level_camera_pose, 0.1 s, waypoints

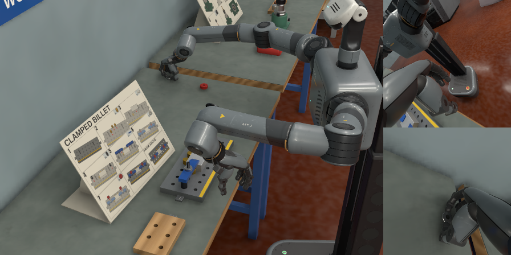R -109 1165 2117, 0 100 0, -63 0 77, 11, tips 17 26 107, 25 64 109, 6 44 72, -13 40 64. L 114 990 1154, -1 100 0, -88 -1 -48, 50, tips 16 -13 124, 27 -80 125, 6 -80 124, -16 -80 121. Camera 2025, 0 56 83, 100 1 0
R473791779500600500437500577011t500500500i500500500m500500500r500500500 L528748539499600500412499452050t500500500i500500500m500500500r500500500

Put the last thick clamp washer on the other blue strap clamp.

R473786778500600500436500577000t501503499i500496499m500500498r500500498 L528748539499600500412499452051i500501500
